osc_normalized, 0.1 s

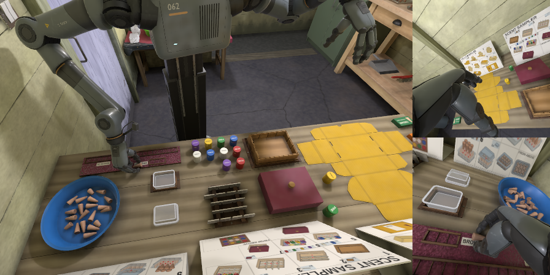R 301 -339 840, -8 34 -94, 85 -46 -24, 10, tips 16 28 124, 25 64 125, 6 44 74, -13 40 66. L 371 421 1226, 1 0 -100, -98 -17 -1, 96, tips 17 13 122, 29 -106 123, 6 -107 125, -18 -107 121. Base. Camera 796 -207 1551, -59 21 -78, 35 94 -1

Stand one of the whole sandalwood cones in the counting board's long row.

[0.000, 0.000, 0.000, 0.000, 0.000, 0.000, 0.81, 0.000, 0.000, 0.000, 0.000, 0.000, 0.000, 0.000, 0.000, 0.000, 0.000, 0.000, 0.000, 0.000, 0.000, 0.000, 0.000, 0.000, 0.000, -1.00, 0.000, 0.000, 0.000, 0.000, 0.000, 0.000, 0.000, 0.000, 0.000, 0.000, 0.000, 0.000, 0.000, 0.000, 0.000]
